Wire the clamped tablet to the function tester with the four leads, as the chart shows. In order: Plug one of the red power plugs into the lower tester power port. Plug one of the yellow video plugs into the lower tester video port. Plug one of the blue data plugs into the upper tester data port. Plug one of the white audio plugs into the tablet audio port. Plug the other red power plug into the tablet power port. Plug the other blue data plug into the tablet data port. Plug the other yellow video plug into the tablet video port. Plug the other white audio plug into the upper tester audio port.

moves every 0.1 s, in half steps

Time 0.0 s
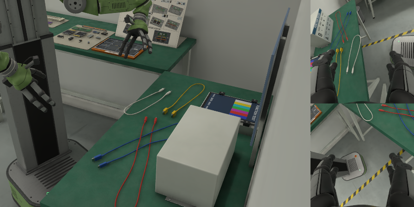C533 R405653501543579544543525413126t518426647i518574647m482574647r482426647e348606544 L481653592490569429424541550126t518574647i518426647m482426647r482574647e413604617

R499500502 L499500502
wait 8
R498500499498498499500 L499500497499502497500t500499500i500501500m500501500r500499500
R504504488489490492500t500506500i500494500m500494500r500506500 L507506483503514486500t500494500i500506500m500506500r500494500
R508510477473478483500t500512500i500489500m500489500r500511500 L515512467505528471500t500488500i500512500m500512500r500488500
R514514462455464473500i500489500m500489500r500511500 L526516444506548451500t500488500i500512500m500512500r500488500
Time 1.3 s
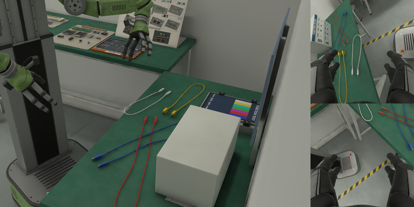C533 R406655497546581538555508417115t518435647i518566647m482566647r482434647e348608544 L484655587490573432440550562115t518565647i518435647m482435647r482565647e414606617

R500500500500500500500t500509499i500489499m500489499r500511499 L500500500500500500500t500491500i500511500m500511500r500489500
Rt500506500i500489500m500489500r500511500 Lt500494500i500511500m500511500r500489500
Rt500505500i500489500m500489500r500511500 L490494518t500495500i500511500m500511500r500489500
Rt500506500i500488500m500488500r500512500 Lt500495500i500511500m500511500r500489500
R497498501t500507500i500489498m500489498r500511498 Lt500494500i500511500m500511500r500489500
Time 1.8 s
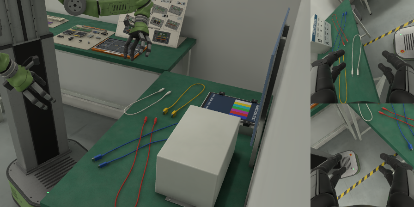C533 R406654498545580540552513416088t518445647i518549647m482549647r482451647e348608543 L483654588490572431435548559088t518555647i518451647m482451647r482549647e414606617

Rt500508500i500489494m500489494r500511494 Lt500493500i500511500m500511500r500489500
Rt500508500i500488488m500488488r500512488 Lt500492500i500511500m500511500r500489500
Rt500508499i500487486m500487486r500513486 Lt500491500i500512500m500512500r500488500
Rt500509494i500489489m500489489r500511489 Lt500491500i500512500m500512500r500488500
Rt500509491i500489494m500489494r500511494 Lt500491500i500512500m500512500r500488500
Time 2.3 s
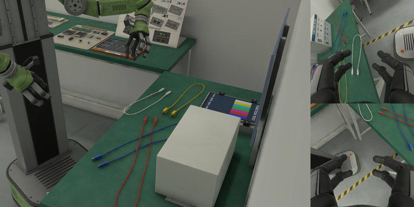C533 R406654498545580540552513416056t518458644i518530631m482530631r482470631e348608543 L483654588490572431435548559059t518542647i518467647m482467647r482533647e414606617

Rt500510488i500490498m500490498r500510498 Lt500490500i500512500m500512500r500488500
Rt500511489i500489500m500489500r500511500 Lt500488500i500513500m500513500r500487500
Rt500510492i500495500m500495500r500505500 Lt500488500i500506500m500506500r500494500
Rt500508496i500495500m500495500r500505500 Lt500487500i500506500m500506500r500494500
Rt500508499i500498500m500498500r500502500 Lt500490499i500502499m500502499r500498499
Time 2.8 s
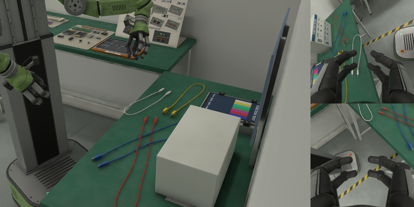C533 R406654498545580540552513416030t518473630i518519631m482519631r482481631e348608543 L483654588490572431435548559029t518525647i518480647m482480647r482520647e414606617

Rt500506500 Lt500492497i500515495m500515495r500485495
Rt500505500 Lt500498500i500501500m500501500r500499500
Rt500505500 Lt500497499i500504499m500504499r500496499
R501500498496496498500t500503499i500494498m500494498r500506498 L508500502501502494500t500503501i500494502m500494502r500506502
R505506487483486489500t500502500i500499500m500499500r500501500 L536504508504508480500t500500501i500498501m500498501r500502501
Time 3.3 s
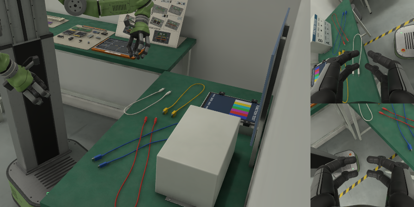C533 R406654497545580539555510417019t518481630i518516630m482516630r482484630e348608543 L485655589492573432437550560020t518520646i518484646m482485646r482516646e414606617

R510510473468474480500t500501500i500501500m500501500r500499500 L570504513508518461500t500491497i500512495m500512495r500488495
R516510458449458472500i500503501m500503501r500497501 L601498511513530439500t500481493i500525488m500525488r500475488
R519506449433444468500 L616490504517542423500t500499501i500497501m500497501r500503501
R518498446425438471500 L602480487521550418500
R515490447423438474500 L575472466522554421500i500485506
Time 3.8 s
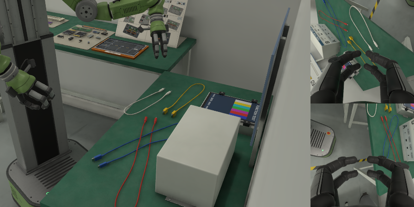C533 R412656484553583516581455461020t518482630i518518631m482518631r482482631e348616543 L513653588516579441501560580014t518516646i518487645m482486646r482514646e426613619

R509484450423436479500 L546468441523560424500
R505480453422436485500 L520466422523566428500t500501500
R504476454422438489500 L490470401523570433500
R505474457420438496500 L467478389520568438500m500499500r500501500
R503474456420436500500 L450488391516564450500
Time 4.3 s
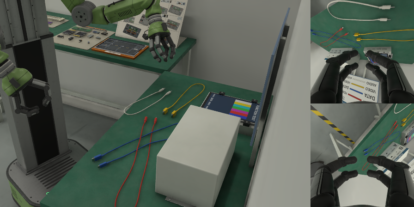C533 R414651471560580492575448541020t518482630i518518631m482518631r482482631e348622544 L514646566528577442571524566020t518518647i518482647m482483647r482517647e424618616

R501476460422438506500 L440494404513556459500
R500480466431446510500 L443500428507540470500
R499484472441454512500 L457502454503526481500
R497490480457466508500 L477500479501514494500
R498494487471478507500
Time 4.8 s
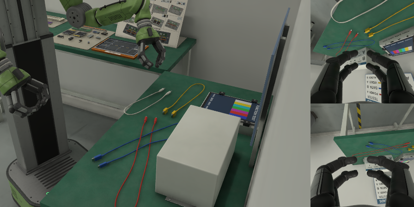C533 R414646461562575475542496591020t518482630i518518631m482518631r482482631e348624544 L503646549526575439592500539020t518518647i518482647m482482647r482518647e418620617

R498496495485490503500 L499500502
L499500502
R498500504500500500500
hold
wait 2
R499498502 L496498503
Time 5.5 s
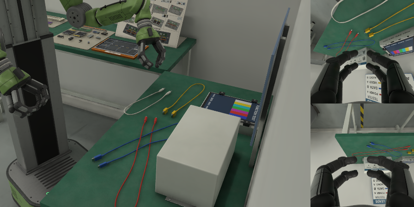C533 R414646460562574474539500592020t518482630i518518631m482518631r482482631e348624544 L503646549526574438592500539020t518518647i518482647m482482647r482518647e419620617

R498496504
hold
hold
R497500501
B504499504
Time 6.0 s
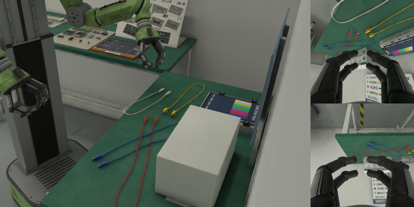C533 R414646461562574474539500592020t518482630i518518631m482518631r482482631e348624544 L503646549526574438592500539020t518518647i518482647m482482647r482518647e418620617

B512496513
B523493524
B534491535
B543489544
B548488550
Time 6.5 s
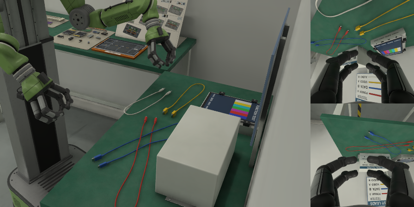C533 R439645453565574482527500596020t518482630i518518631m482518631r482482631e361624530 L516646551533574442587500550020t518518647i518482647m482482647r482518647e424620609

B551487553
B552487554
B550488552
B546489548
B539490540
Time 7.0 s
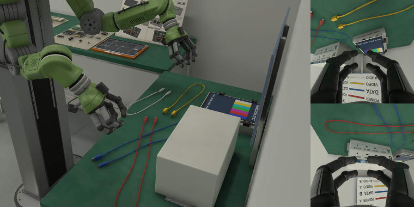C533 R482646446567574495508500600020t518482630i518518631m482518631r482482631e390624507 L538646557544575450575500566020t518518647i518482647m482482647r482518647e436620597

B530492531
B519495521
B508498509
hold
hold
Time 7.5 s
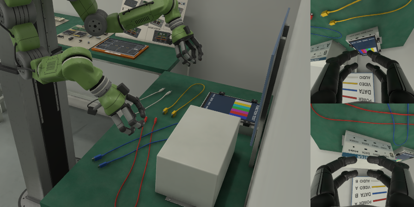C533 R492646446567574498503500600020t518482630i518518631m482518631r482482631e400624501 L543646560546574452572500570020t518518647i518482647m482482647r482518647e440620593

hold
hold
hold
hold
hold
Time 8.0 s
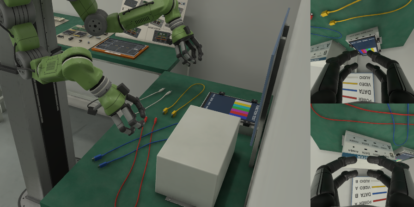C533 R493646446567575498503500600020t518482630i518518631m482518631r482482631e401624500 L544646560546575452572500570020t518518647i518482647m482482647r482518647e440620593

hold
hold
hold
hold
hold
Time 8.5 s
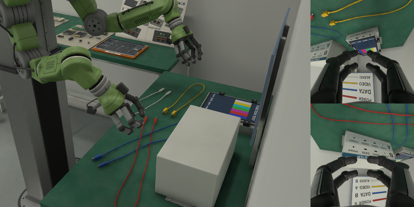C533 R492646446567574498503500600020t518482630i518518631m482518631r482482631e401624500 L543646560546574452572500570020t518518647i518482647m482482647r482518647e440620593

hold
hold
hold
hold
hold
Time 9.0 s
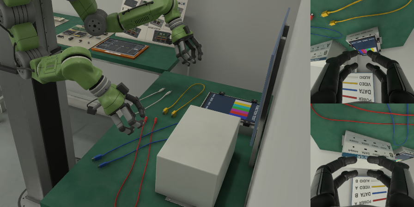C533 R493646446567574498503500600020t518482630i518518631m482518631r482482631e401624500 L543646560546574452572500570020t518518647i518482647m482482647r482518647e440620593

hold
hold
R505504521501486507500 L522502523
R507510545500470513500 L546506545
R514516567498456521500 L551508553
R520518581497448526500 L543508546
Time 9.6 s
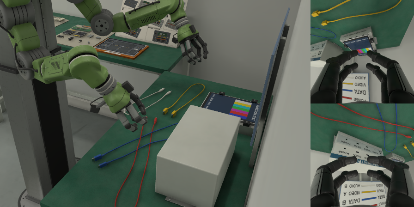C533 R494648455559580510483500599020t518482630i518518631m482518631r482482631e404623498 L551647568546574451572501569020t518518647i518482647m482482647r482518647e448620594

R520518588494442528500 L524502527
R519520590491440529500 L504498509
R519522592489438528500 L497498501501500498500
R520524593487438525500
R519532595483440523500
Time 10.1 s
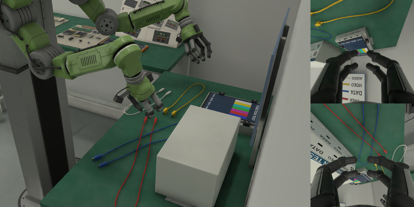C533 R499655480525594525433498574020t518482630i518518631m482518631r482482631e417620495 L555648571546574452572500569020t518518647i518482647m482482647r482518647e451619595

R519544595480440521500 L497498501
R520562593479442518500
R519576587478444515500
R515582581478448511500
R512582570481456506500
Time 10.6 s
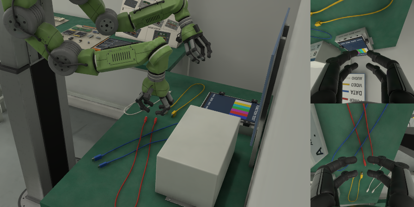C533 R504674505497599510405494530020t518482630i518518631m482518631r482482631e429620502 L555648571546574452572500569020t518518647i518482647m482482647r482518647e451619595

R508566552486466501500
R503546536489476499500
R499524518494488499500
hold
hold
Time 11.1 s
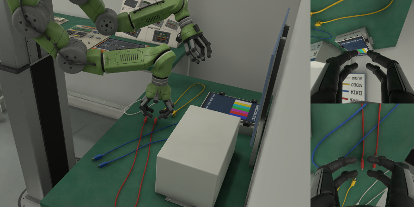C533 R506685513494600500401494511020t518482630i518518631m482518631r482482631e433620506 L555648571546574452572500569020t518518647i518482647m482482647r482518647e451619595

hold
hold
hold
hold
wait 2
L497498496
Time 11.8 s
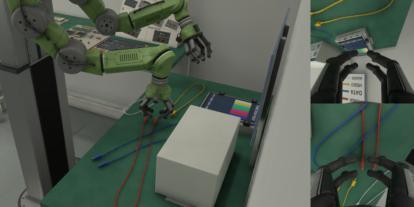C533 R506685513494600500401494511020t518482630i518518631m482518631r482482631e432620506 L555648571546574452572500569020t518518647i518482647m482482647r482518647e451619595

R499500497
hold
R498498499
hold
R497502501
R496518498501502498500
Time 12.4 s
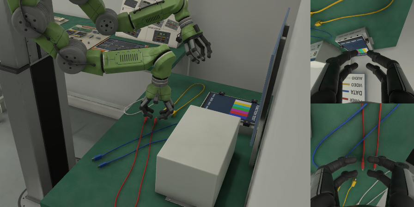C533 R506686513495600501401495512020t518482630i518518631m482518631r482482631e432620506 L555648571546574452572500569020t518518647i518482647m482482647r482518647e451619595

R496534498501504498500
R498536499
R498530499
R498524499
R496522498
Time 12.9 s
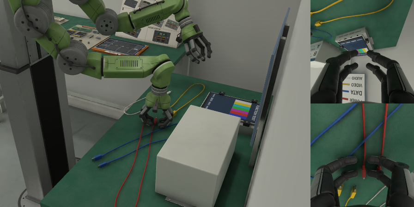C533 R506695513495600501401495513020t518482630i518518631m482518631r482482631e433621506 L555648571546574452572500569020t518518647i518482647m482482647r482518647e451619595

R498512499
hold
hold
Rt500503500i500497500m500497500r500503500
Rt500506500i500495500m500495500r500505500
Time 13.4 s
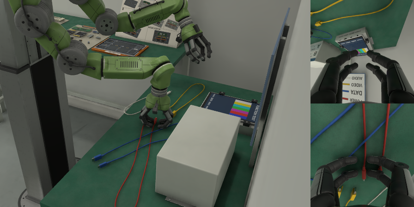C533 R506695513495600501401495513018t518483630i518517631m482517631r482483631e433621506 L555648571546574452572500569020t518518647i518482647m482482647r482518647e451619594

Ri500495500r500505500
Rt500504500i500495500m500495500r500505500
Rt500503500i500495500m500500501r500505500
Ri500495500m500501500r500505500
Rt500503500i500495500r500505500
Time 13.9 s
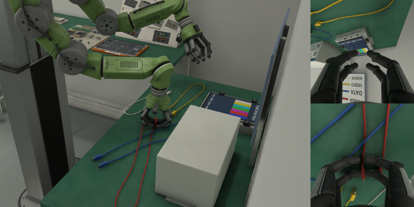C533 R506696513495600501401495513005t518489631i518510631m482514631r482490631e433621506 L555648571546574452572500569020t518518647i518482647m482482647r482518647e451619595

Rt500504500i500495500r500501500
Rt500504500i500495500r500499500
Rt500504500i500494500
Rt500504500
Rt500505499i500496499
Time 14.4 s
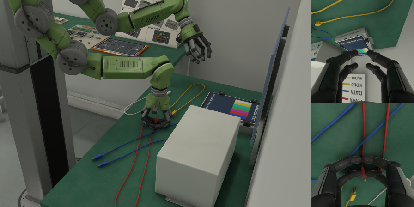C533 R506695513495600501401495513000t518492632i518507633m482515631r482490631e433621506 L555648571546574452572500569020t518518647i518482647m482482647r482518647e451619595

Rt500502498i500495497m500497499r500504498
Rt500504496i500492494m500493497r500507496
Rr500507497
Ri500492495
Rt500505497
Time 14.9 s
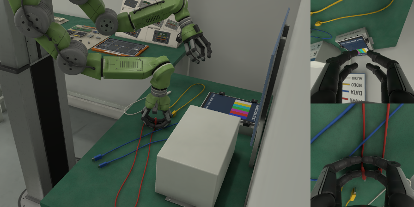C533 R506696513495600501401495513000t518492631i518506632m482513630r482491630e433621506 L555648571546574452572500569020t518518647i518482647m482482647r482518647e451619595

hold
hold
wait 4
R497490501
R497480501t500510493i500485490m500488493r500513492
R498468499t500516488i500476481m500478486r500522484
